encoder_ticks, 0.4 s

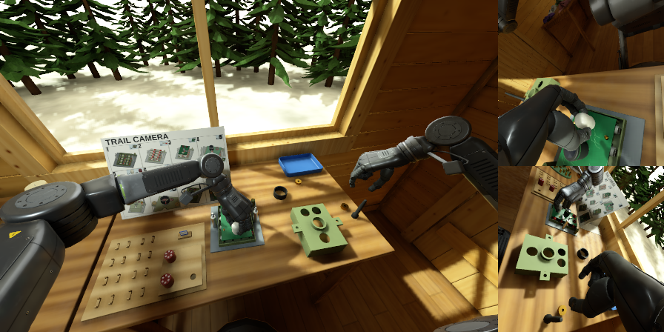R joints 9 75 12 96 107 -88 -53, 375 -450 174, 0 1 -100, 49 87 1, 23, tips 15 20 125, 15 73 126, 6 44 74, -10 40 66, -21 39 59. L joints 84 13 -95 79 120 -72 -80, 390 -50 57, 0 0 -100, 75 66 0, 19, tips 15 -27 124, 24 -62 125, 6 -61 124, -10 -42 56, -22 -42 51. Torso joints 294. Base. Camera 94 -21 566, 74 -17 -65, -22 -98 1
2152,2902,2190,3137,3268,1041,1448,23,15,20,125,15,73,126,6,44,74,-10,40,66,-21,39,59,3004,2195,968,2947,3415,1225,1135,19,15,-27,124,24,-62,125,6,-61,124,-10,-42,56,-22,-42,51,294,0,0,2048

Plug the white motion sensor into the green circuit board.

2156,2904,2185,3134,3269,1041,1447,23,15,20,125,15,72,125,6,44,74,-10,40,66,-21,39,59,2994,2192,966,2938,3407,1227,1129,4,18,-54,114,22,-48,120,6,-49,119,-10,-43,56,-21,-42,51,293,0,0,2048
